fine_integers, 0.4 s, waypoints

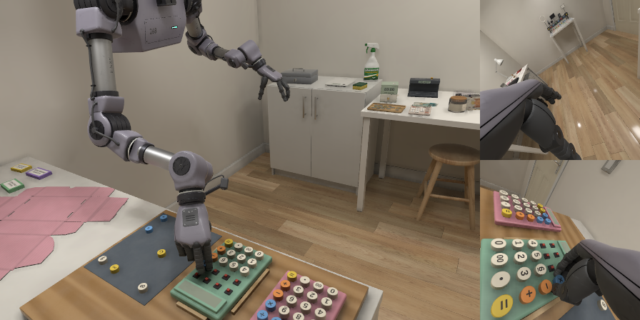R 448 -499 52, 2 -1 -100, 49 -87 2, 11, tips 14 33 124, 22 59 125, 5 61 124, -12 43 56, -28 40 51. L 327 364 202, 0 0 -100, -100 0 0, 96, tips 15 12 123, 26 -105 124, 5 -106 125, -16 -106 122, -40 -102 103. Base. Camera 800 -1012 588, -39 82 -42, 91 40 -8
44771,-49943,5244,30227,7955,231,1133,1412,3349,12358,2152,5900,12472,500,6064,12411,-1181,4324,5554,-2768,3988,5133,32659,36443,20151,22217,-22210,28,9600,1501,1197,12309,2592,-10542,12444,500,-10618,12530,-1612,-10633,12169,-3972,-10202,10319,0,0,0

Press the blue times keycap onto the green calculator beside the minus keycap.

44769,-49985,5320,30174,8097,272,1307,1412,3249,12358,2153,6019,12491,500,6084,12347,-1173,4346,5627,-2727,3920,5192,32544,36569,20200,22219,-22212,6,9600,1500,1194,12310,2592,-10540,12445,500,-10616,12531,-1611,-10632,12169,-3972,-10201,10319,-9,-2,-2
